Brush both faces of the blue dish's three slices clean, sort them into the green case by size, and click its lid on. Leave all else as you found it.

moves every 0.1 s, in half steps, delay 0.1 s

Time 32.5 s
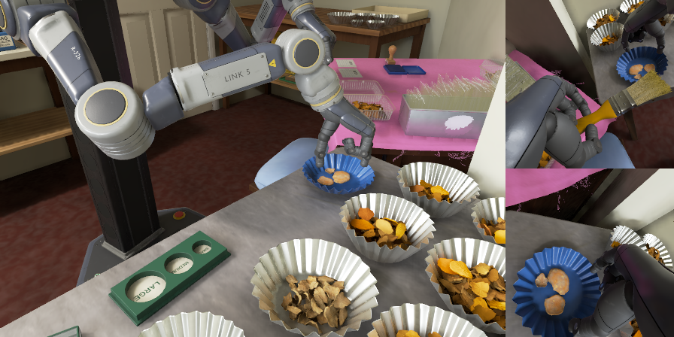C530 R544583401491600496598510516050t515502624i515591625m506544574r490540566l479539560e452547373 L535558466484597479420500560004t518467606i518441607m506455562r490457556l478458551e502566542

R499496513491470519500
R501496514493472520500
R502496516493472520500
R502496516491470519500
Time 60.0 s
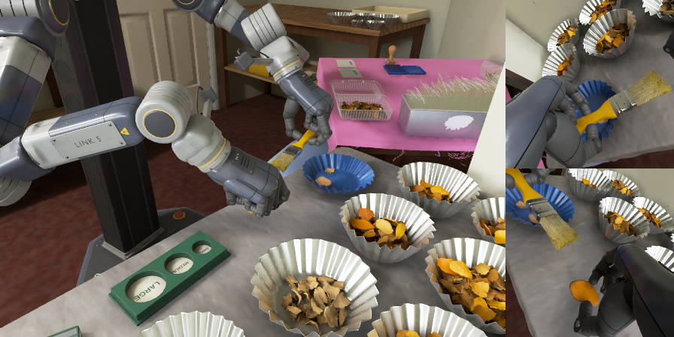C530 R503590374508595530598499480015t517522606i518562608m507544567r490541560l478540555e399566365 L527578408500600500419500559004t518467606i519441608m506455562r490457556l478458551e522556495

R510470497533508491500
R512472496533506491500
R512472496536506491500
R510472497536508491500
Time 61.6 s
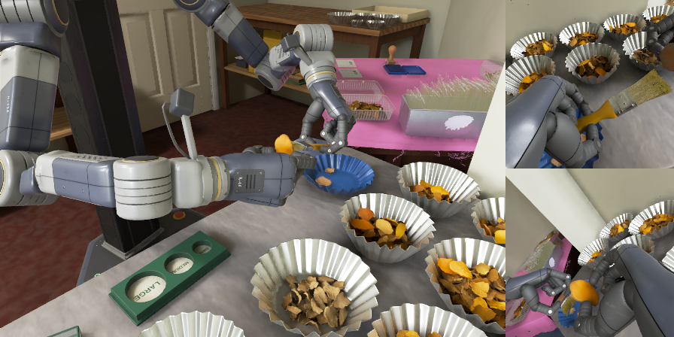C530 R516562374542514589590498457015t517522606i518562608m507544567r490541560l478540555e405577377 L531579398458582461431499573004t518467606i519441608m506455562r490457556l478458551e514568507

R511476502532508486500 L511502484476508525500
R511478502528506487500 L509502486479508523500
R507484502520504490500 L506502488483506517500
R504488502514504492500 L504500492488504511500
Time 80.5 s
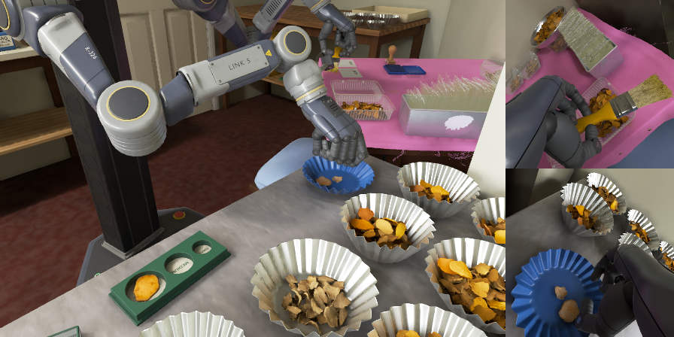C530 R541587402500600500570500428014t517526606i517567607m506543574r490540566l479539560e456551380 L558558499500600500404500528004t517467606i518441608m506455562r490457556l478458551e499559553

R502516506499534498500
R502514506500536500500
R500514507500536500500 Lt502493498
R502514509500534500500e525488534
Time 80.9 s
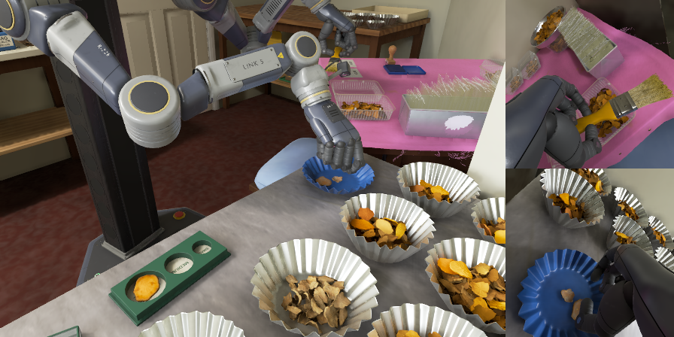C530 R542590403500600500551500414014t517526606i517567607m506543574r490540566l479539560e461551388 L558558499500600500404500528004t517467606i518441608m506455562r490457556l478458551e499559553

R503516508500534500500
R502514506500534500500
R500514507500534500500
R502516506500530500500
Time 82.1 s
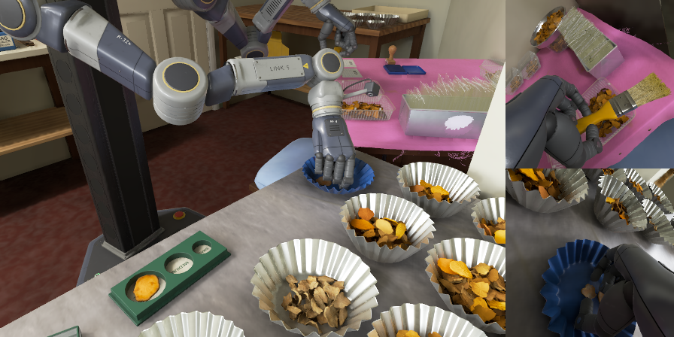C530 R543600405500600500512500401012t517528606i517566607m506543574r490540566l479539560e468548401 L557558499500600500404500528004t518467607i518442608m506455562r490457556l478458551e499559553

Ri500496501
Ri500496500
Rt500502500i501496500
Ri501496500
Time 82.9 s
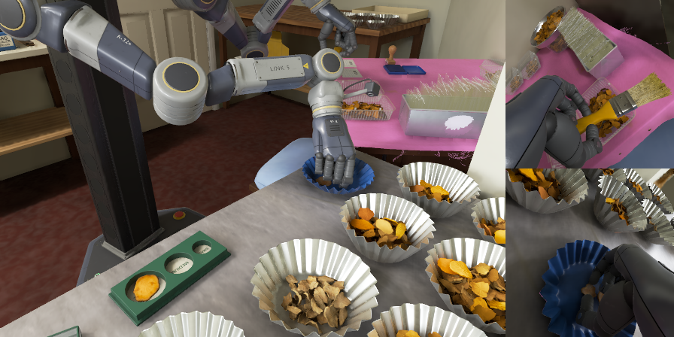C530 R543600405500600499512499401006t518531606i518562607m506543573r490540565l479539558e468548401 L558558499500600500404500528004t518467607i518442608m506455562r490457556l478458551e499559553

Rt500503499m500500497r500500497l500500497
Rm500500497r500500497
Rt500503499i501496499m500500497l501501498
Rm500500497r500500497l501501498
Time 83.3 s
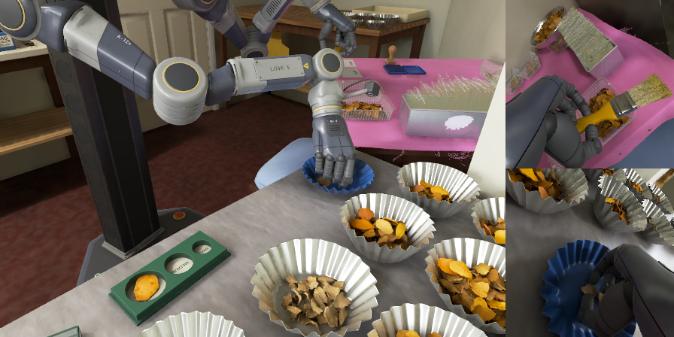C530 R543600405500600499512499401005t518532606i518561607m507543569r491540561l479540555e468548401 L557558499500600500404500528004t517467606i518442608m506455562r490457556l478458551e499559553

hold
Rm500500497r499501498l500501498
hold
R497500500
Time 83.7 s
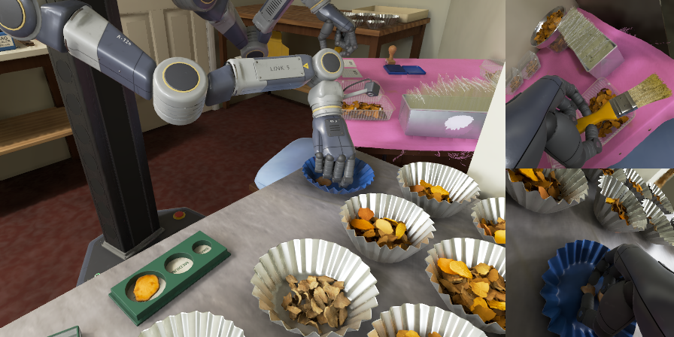C530 R543600405500600499512499401004t518533606i519560607m507543565r490541559l479541553e468548401 L558558499500600500404500528004t517467606i518442608m506455562r490457556l478458551e499559553

R497496500t500503499i500496499m500501499r500501499l500500499
R497492500
R497486500
R497480500
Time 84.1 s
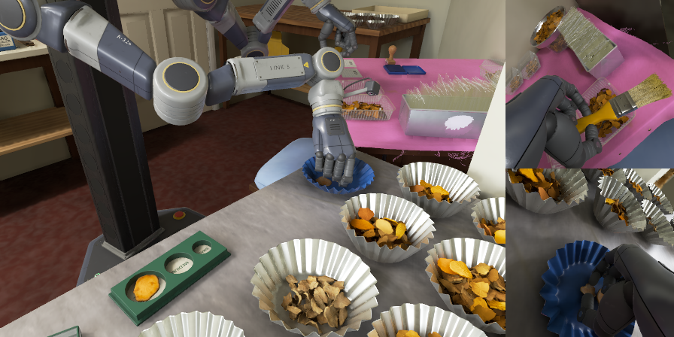C530 R543598405500600500512500401005t518532606i518560608m507544564r490542558l479541552e468548401 L558558499500600500404500528004t517467606i518442608m506455562r490457556l478458551e499559553

R497472500
R497464500
R492460496500492500500
R483460490500484500500
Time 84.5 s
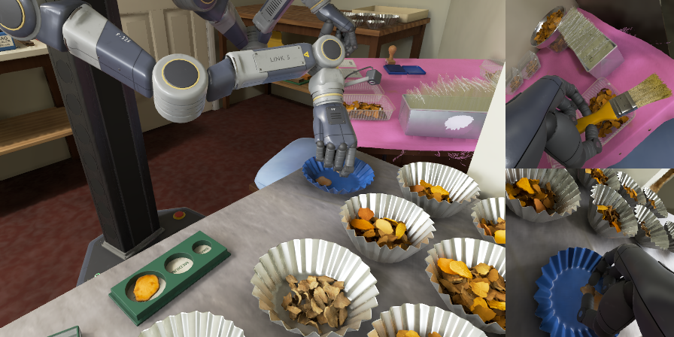C530 R543591405500600500514500401005t518532606i518560608m507544564r490542558l479541552e468546399 L558558499500600500404500528004t517467606i518442608m506455562r490457556l478458551e499559553

R471470481500476500500e475508446
R467482475500468500500
R464490474500464500500
R464492474500462500500
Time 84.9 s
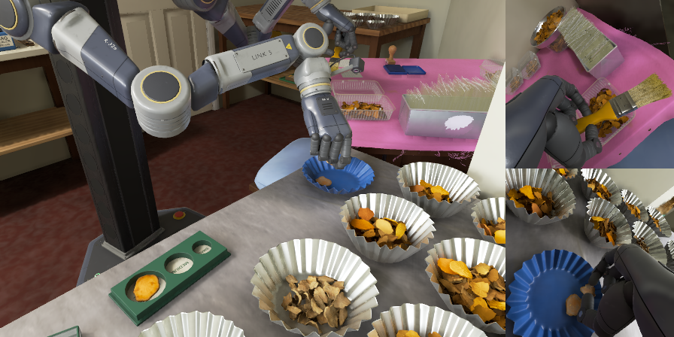C530 R535586400500600500540499408005t518532606i518560608m507544564r490542558l479541552e460550386 L558558499500600500404500528004t517467606i518442608m506455562r490457556l478458551e499559553

R464492474500462500500
R462496476501464502500
R462500476501464502500e446514450
R464500474500464500500
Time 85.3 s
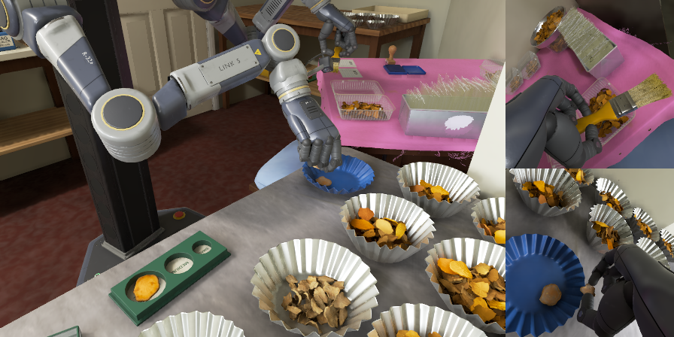C530 R529586395500600500561500421005t518532606i518560608m507544564r490542558l479541552e448554374 L558558499500600500404500528004t517467606i518442608m506455562r490457556l478458551e499559553

R464502474500464500500
R464502474500462500500
R464502474500462500500
R464502474502464499500
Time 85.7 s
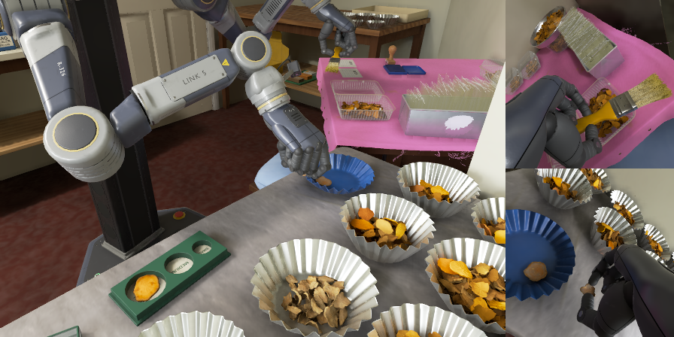C530 R521586389500600499581500441005t518532606i518560608m507544564r490542558l479541552e434558366 L558558499500600500404500528004t517467606i518442608m506455562r490457556l478458551e499559553

R464504474503464500500e433506473
R463504473500464500500e434502474
R463506473500464500500
R464510474500462500500
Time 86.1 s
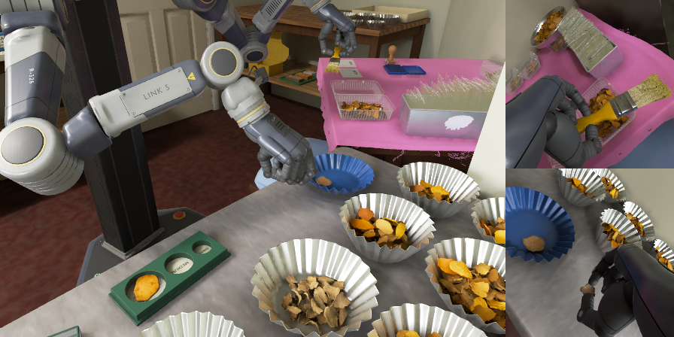C530 R512588383500600500595500469005t518532606i518560608m507544564r490542558l479541552e419559361 L557558499500600500404500528004t517467606i518442608m506455562r490457556l478458551e499559553

R464512474500462500500
R464516474500464500500 L497500500
R464520474500464500500 L493502488
R464522474500462500500 L487506472502504499500
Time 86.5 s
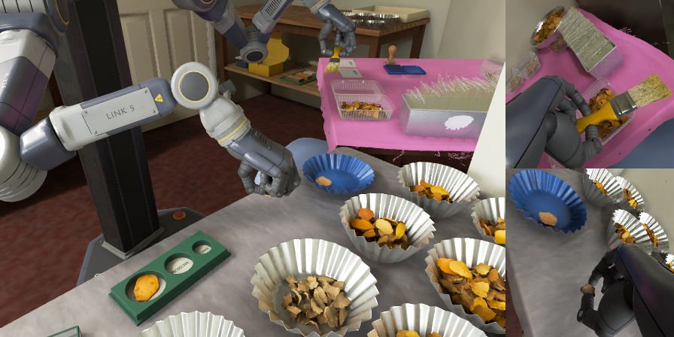C530 R506591378500600500600500494005t518532606i518560608m507544564r490542558l479541552e406560360 L557558498500600500404500528004t517467606i518442608m506455562r490457556l478458551e499559553

R468526477500468500500e456494495 L480512450503508498500
R474532482500474500500 L473518430503510498500
R483532490501484502500 L467524415506512498500
R492530496500494500500r500501499 L467526408506512498500e539498462
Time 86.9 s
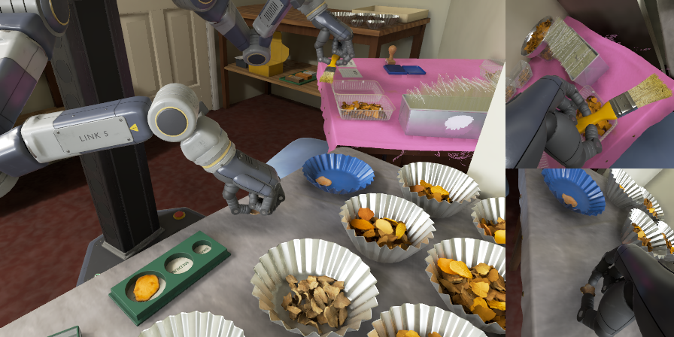C530 R500598374500600500599500513005t518532606i518560608m507544564r490542558l479541552e399560360 L552562483501600503406500535004t517467606i518442608m506455562r490457556l478458551e504561547

R499520498t500501499i500498499r500501500 L466526406505512496500e540496456
R498506501t500499500i500501500r500499500 L464524407505512496500t501493497e541498448
R498490501t500498500i500502500r500499500 L464524407506512498500e542498439
R498478501501500502500t500496500i500503500 L466526406506512498500e541494435
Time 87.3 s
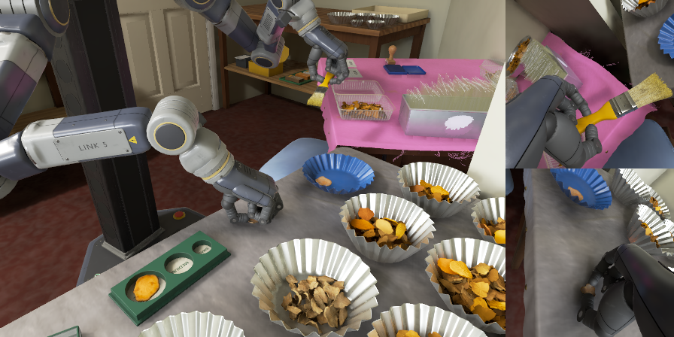C530 R500600374500600500599500513006t518532606i518561608m507544564r490541558l479541552e398561360 L545568463504600508410500543004t518467607i518442608m506455562r490457556l478458551e513560535

R500480500511500502500t500495501i499505500r500500501 L466526406505512496500e536494431
R500490500518502501500t499489501i498512500m500499505r500499504l500500503 L465526409503512498500e531496427
R500498500526504501500t499490500i499512499m500500506l500499503 L464526407503512498500e527494425
R502500499531504502500t499493500m500500506 L464524407505514496500
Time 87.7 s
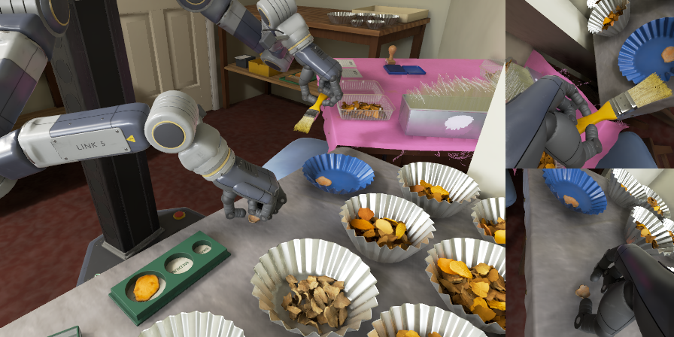C530 R501597375499599516599499512024t517520607i517574607m507544569r490540561l478540555e399560360 L536575439507599512415500553004t518467607i518442608m506455562r490457556l478458551e521559519

R502500499532504503500m500500505r500500502l501498503 L464524407504514495500
R502500499532506503500t499499500r500500502 L465526409504512495500
R502500499532506503500m500500503r500500502l501499503 L465526409505512496500t502491496i502509495e507488418
R500500500532504503500r500500502l500500502 L465524409503512498500t501490495i502510494e504484418
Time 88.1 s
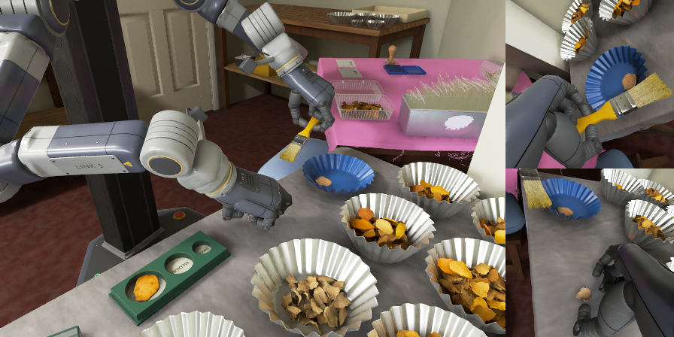C530 R501597375497593537600499508026t516518607i517576607m507544574r490540563l479538557e400562361 L530580421511598515420500560004t518467607i518442608m506455562r490457556l478458551e523556501

R500500500531504502500r500500502 L468524412502512496500t501488494i502512493e496486421
R501500502528504501500r500500502l500500501 L470522418502512496500t502487493i503513492e491488427
R501500502521502502500 L475518436503510498500t502485493i503514492e490488443
R501500502514502502500 L484510457502506499500t502485492i503514491
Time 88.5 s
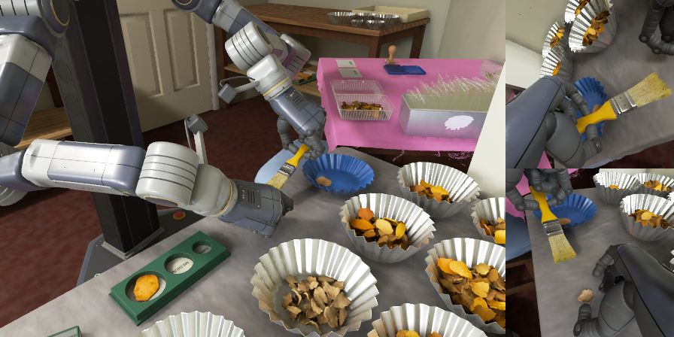C530 R501597375497583556600500506026t516518607i517576607m506544574r490540566l479538559e402564363 L524585403514597517425499566003t518467606i518442607m506455562r490457556l478458551e522553485

Rl500501501 L490504480t502486493i503514492
R498498501503500500500 L496500495t501491496i502510495
R498498501 Lt501494498i501507497
hold
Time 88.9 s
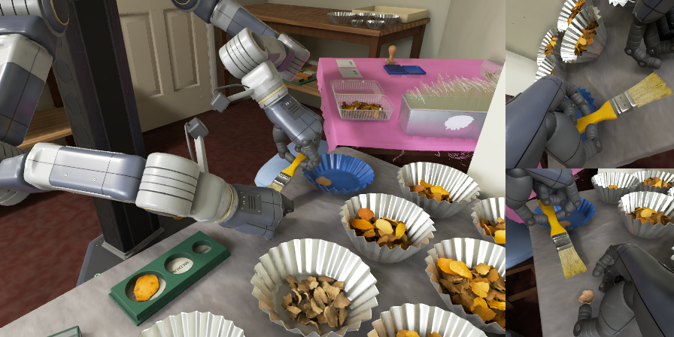C530 R501597375497581559600500505026t516518607i517576607m506544574r490540566l479539560e403564363 L523586400515597517426500567003t518467606i519442608m506455562r490457556l478458551e521553482

Li501507496
Lt500493497
L500500503
R501500504 L501500504
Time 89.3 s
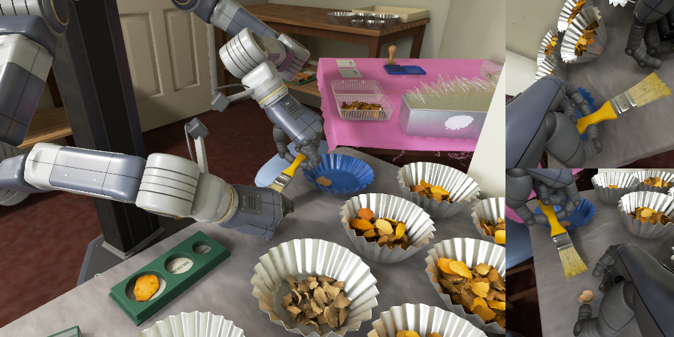C530 R501597375497581559600500505026t516518607i517576607m506544574r490540566l479539560e403564363 L523586400515597517426500567004t518467607i518442608m506455562r490457556l478458551e521553482

hold
hold
hold
R510500503 L494500495
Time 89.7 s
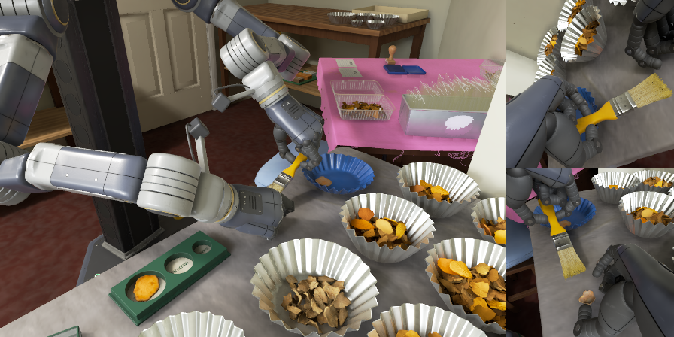C530 R502597376497581559600500505026t516518607i517576607m506544574r490540566l479539560e403564363 L523586401515597517426500567004t518467607i518442608m506455562r490457556l478458551e521553483

R519502506 L488502487
R519506506 L482508479
R510510503 L481516477
R504508502 L483522487
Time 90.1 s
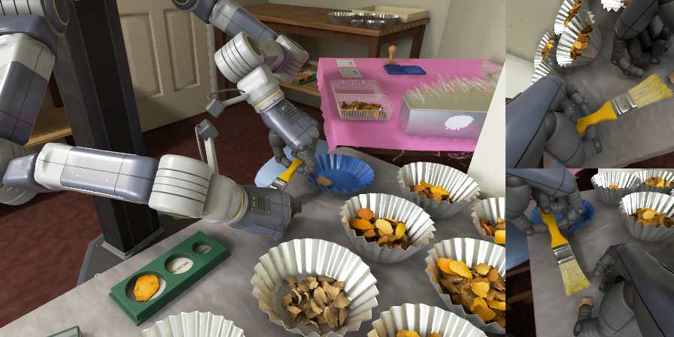C530 R505599376497581559600500505026t516518607i517576607m506544574r490540566l479539560e406564363 L520588396515597517426499567004t518467607i518442608m506455562r490457556l478458551e519553478

L488522501
R500502503 L498514504
L506504498
L513500491
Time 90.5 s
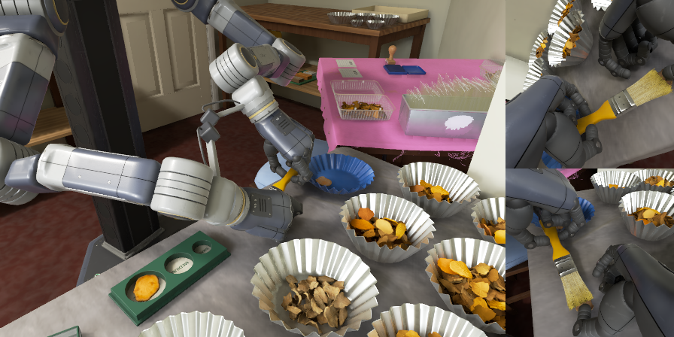C530 R505599376497581559600500505026t517518606i517576607m506544574r490540566l479539560e406564363 L519592396515597517426500567004t518467607i518442608m506455562r490457556l478458551e518555478

L514498489
L503498500
L488498511
L483500517e503502508
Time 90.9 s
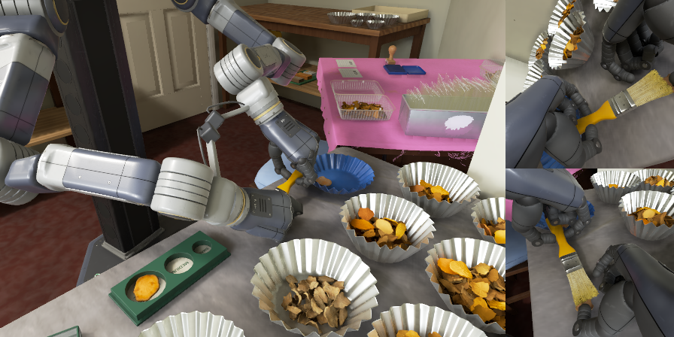C530 R505599376497581559600500505026t517518606i517576607m506544574r490540566l479539560e406564363 L519592395515597517426500567004t518467607i518442608m506455562r490457556l478458551e518555478

L485500516
Rt498500500 L498498504
L510498493
L515500487
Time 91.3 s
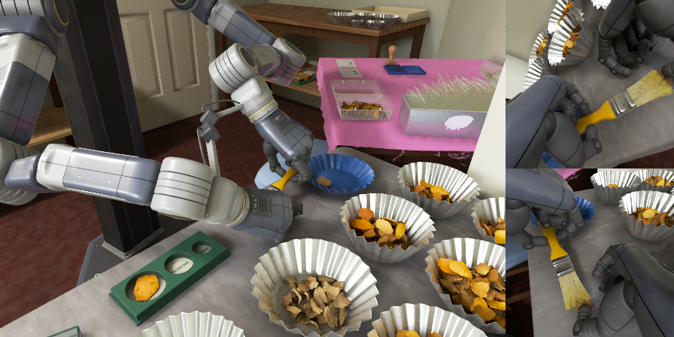C530 R505599376497581559600500505026t517518606i517576607m506544574r490540566l479539560e406564363 L519592396515597517426500567004t518467607i518442608m506455562r490457556l478458551e518555478

L513500488
L503498500
L491498512
L483498517
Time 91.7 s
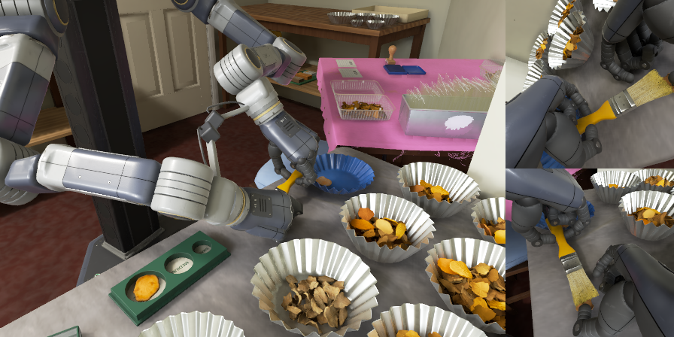C530 R505599376497581559600500505026t517518606i517576607m506544574r490540566l479539560e406564363 L520592395515597517426500567004t518467607i518442608m506455562r490457556l478458551e518555478

L485498516
L498500504
L510500493
L515500487
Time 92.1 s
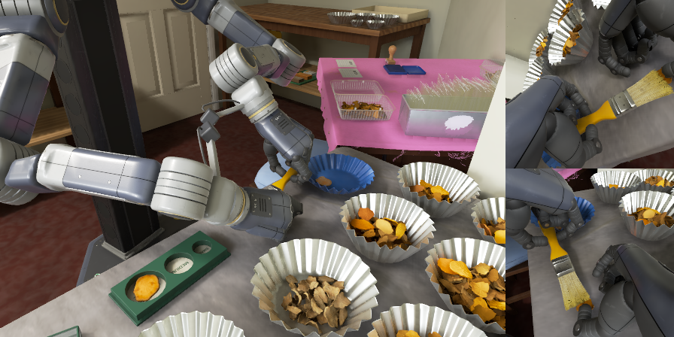C530 R505599376497581559600500505026t516518606i517576607m506544574r490540566l479539560e406564363 L519592396515597517426500567004t517467607i518442608m506455562r490457556l478458551e518555478

L515498487
L508488497
Rt498500501 L501478512
L504470522e514488512
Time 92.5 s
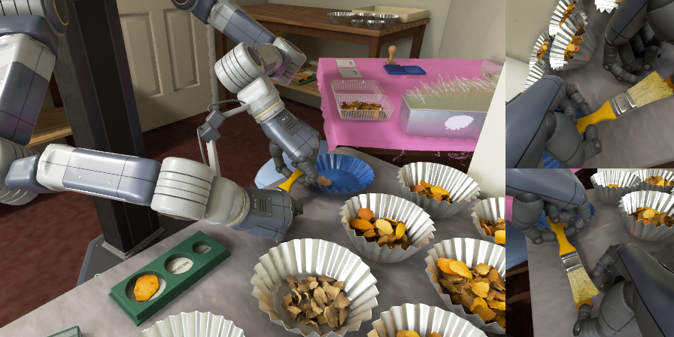C530 R505599376497581559600500505026t516518606i517576607m506544574r490540566l479539560e406564363 L521589396515597517426500567004t517467607i518442608m506455562r490457556l478458551e519554478

L510466527
L513474528
L513482521
L508490511
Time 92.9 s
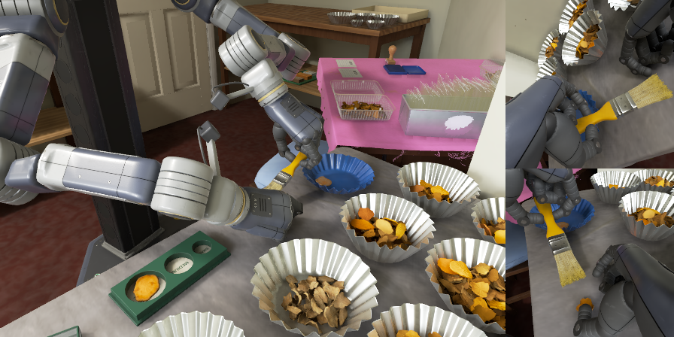C530 R505599376497581559600500505026t516518607i517576607m506544574r490540566l479539560e406564363 L523584400515597517426500567004t517467607i518442608m506455562r490457556l478458551e521552482

hold
hold
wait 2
R497492502497500500500t500505500i500496501 L502496506497498502500
R497482502494500499500t501505500 L505492514494496505500
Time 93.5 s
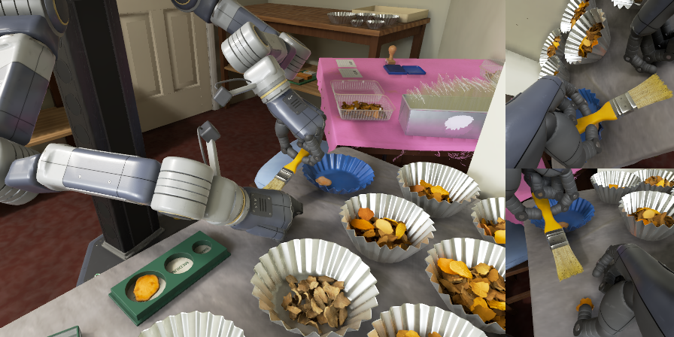C530 R505599376497581559600500505026t516519607i517575607m506544574r490540566l479539560e406564363 L524584401515598517426500567004t517467607i518442608m506455562r490457556l478458551e522552483

R497482502488496497500i500495500 L509484523489494508500
R494488502479494495500i500496500e492486489 L514480529486492511500
R492492503472494496500 L515480531485490513500
R490492503468492497500t500502500i500498500 L513480531485490513500
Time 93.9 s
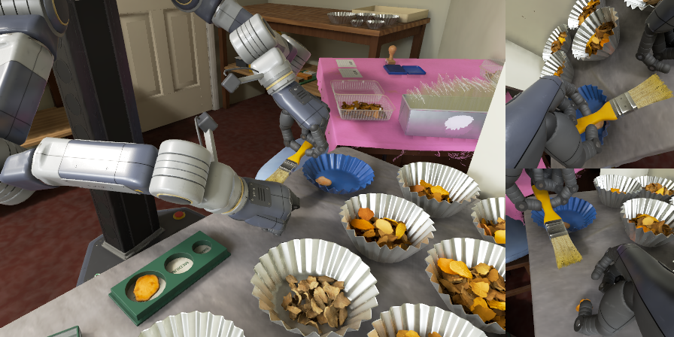C530 R504596376497587548600499508018t517524607i517570608m507544574r490540566l479539560e404562361 L526581405507599508422500563004t517467607i518442608m506455562r490457556l478458551e522555490

R490492503468492497500t500500499i501498499m500500499l500500499 L511484524487494509500
R491494504469492495500t500502499i501496499m500500497r500500497l500500497 L507488517492496506500
R491494502468492497500t500499500i500499500m499500500r499500500l500499500 L503494508495498504500
R491494502468492497500t500502500i500498500m500500499r500500499l500500499 L500498503
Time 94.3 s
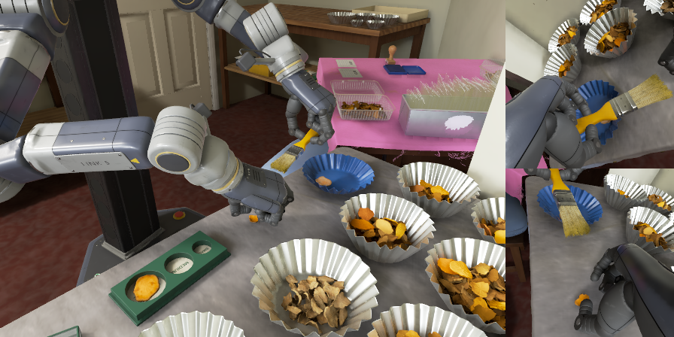C530 R503595375498597526599498514015t517525606i518566607m506544573r490540564l479539558e402559359 L528577409500600500419500559004t517467607i518442608m506455562r490457556l478458551e522558496

R491494502470492497500t500501501i499502501m500500502r500500502l500500502
R491494502475494496500t500501500
R494496502480496497500
R497498502486496498500e498490494
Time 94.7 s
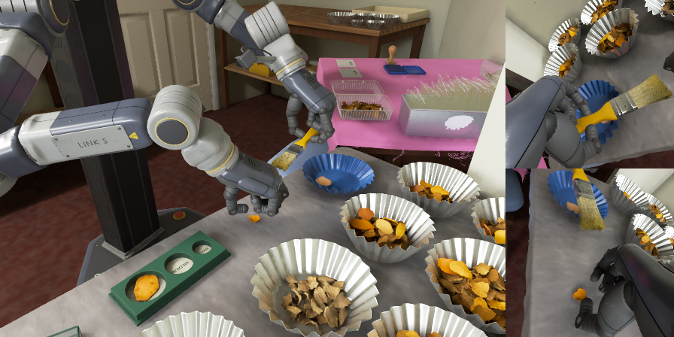C530 R501594374500600505598500520014t517526606i517568608m506544574r490540566l478539560e400558358 L528577409500600500419500559004t517467607i518442608m506455562r490457556l478458551e522558496

hold
hold
hold
R500514503
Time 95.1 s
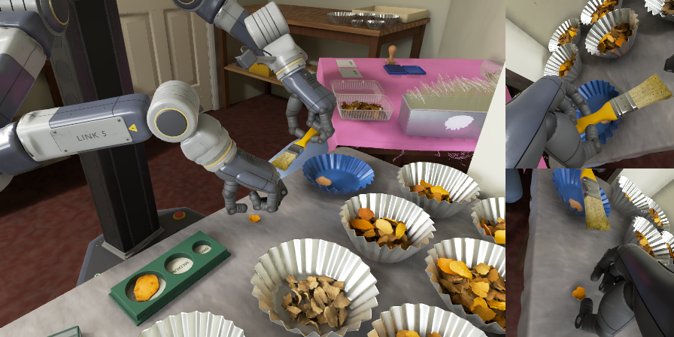C530 R501594374500600500598500521015t517526606i517568608m506544575r490540566l478539560e400557357 L528578409500600500419500559004t517467607i518442608m506455562r490457556l478458551e522558496

R500526503
R500528503 Lt502493496
R500524500
R498514501
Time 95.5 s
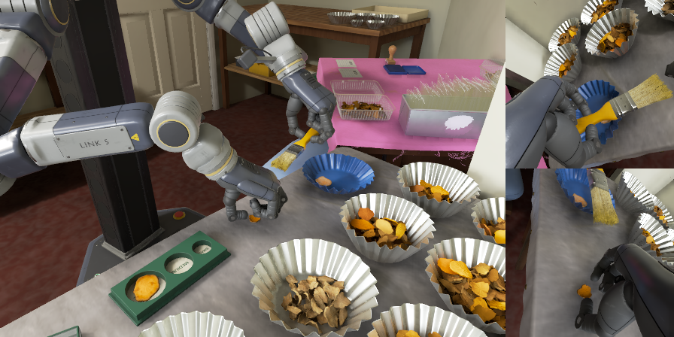C530 R501600375500600500598500521015t517526606i517568608m506544575r490540566l478539560e399560359 L528578409500600500419500559004t518467606i518442608m506455562r490457556l478458551e522558496

R498504501
R498504501498500501500
Rt500504500i500496500
Rt501505500
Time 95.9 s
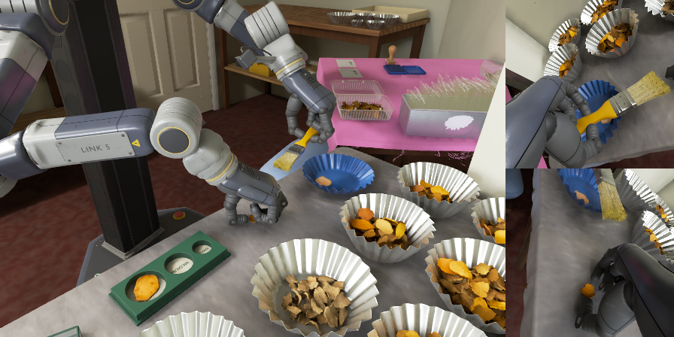C530 R501600375500600500598500521015t517526606i517568607m506544575r490540566l478539560e400560359 L528577409500600500419500559004t519467606i518442608m506455562r490457556l478458551e522558496

Ri501496501
Ri500496501
Ri500496501
Rt500502500i500496500
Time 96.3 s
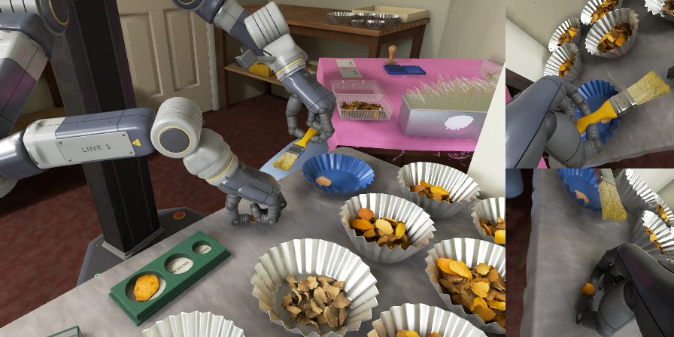C530 R501600374500600500598500521007t518531606i518563607m506544574r490540566l478539560e400560359 L528578409500600500419500559004t519467606i518442608m506455562r490457556l478458551e522558496

Rt500503500i501496500
Rt500499500i500499500l501500499
Rt500502499i500497499m500500497r500500498l501500498
Rr500500497l501500497
Rt500503499i500496499m500500497r500500497
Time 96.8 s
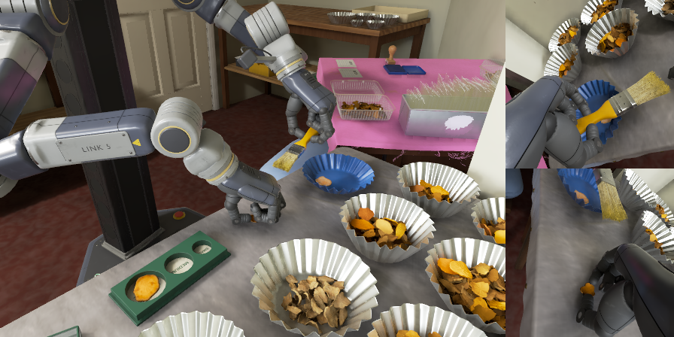C530 R501601375500600500598500521006t518531606i518562607m506544573r490540565l479539559e400560359 L528578409500600500419500559004t519467606i518442608m506455562r490457556l478458551e522558496

Rm500500497r500500497l500500497
Rm500500497r500500497
Rt500503499m500500497r500500497l500500498
Rm500500497r500500497l500501498
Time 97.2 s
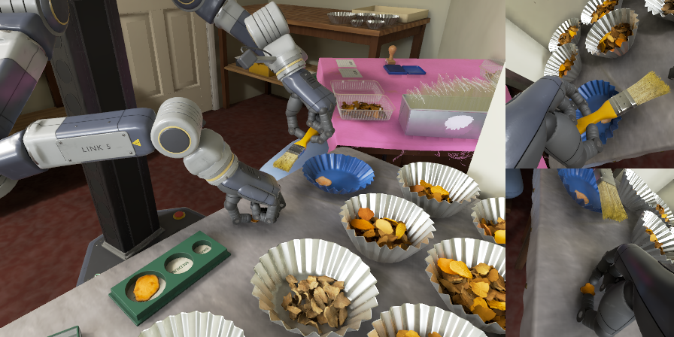C530 R501601375500600500598500521005t518532606i518561607m506544569r490540561l479539555e400560359 L528577409500600500419500559004t519467606i518442608m506455562r490457556l478458551e522558496

hold
Rm500500497r500501498l500501498 Lt499493497
hold
R498502501
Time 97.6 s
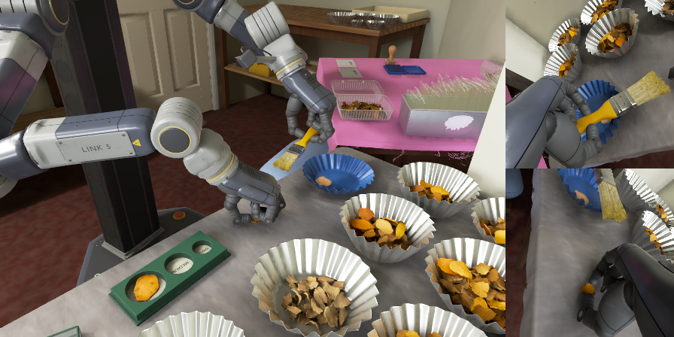C530 R501601375500600500598500521005t518532606i518561607m506544565r490541558l479540553e400560359 L528577409500600500419500559003t518467606i518442608m506455562r490457556l478458551e522558496

R498500501m500501499r499501499l500501499
R497496502
R497490502
R498484501t501503499i501496499r500501500
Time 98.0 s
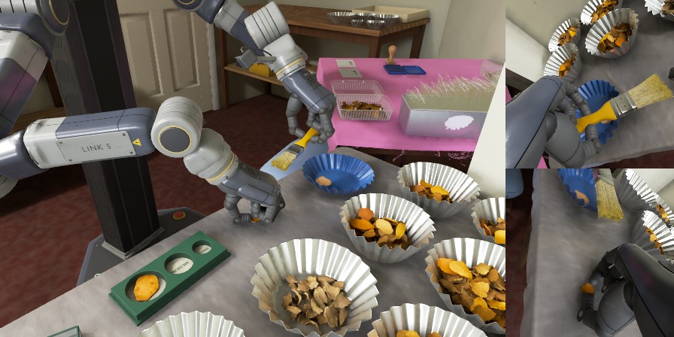C530 R501600375500600500598500521005t518533606i518560607m506545564r490541557l478541552e400559359 L528578409500600500419500559003t517467606i518441608m506455562r490457556l478458551e522558496

R500482500
R500484500504502499500t500502500i500498500
R503486500512504499500t500502500i500498500
R506482498520508500500t499502501i500497501m500499510r500498509l501498508
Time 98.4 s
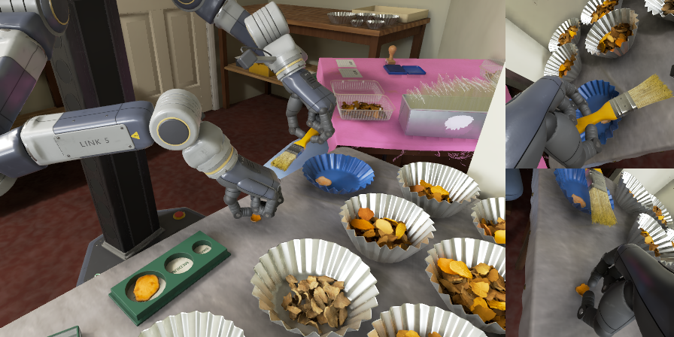C530 R501597374500600502598499520000t518536605i519557607m506545564r490542557l478541552e400559359 L528577409500600500419500559003t517467606i518441608m506455562r490457556l478458551e522558496

R509478498526510501500t499503501i500497501
R510474497530512500500t499503501i500496501
R508480497523510501500t500503500
R503490500t500504500
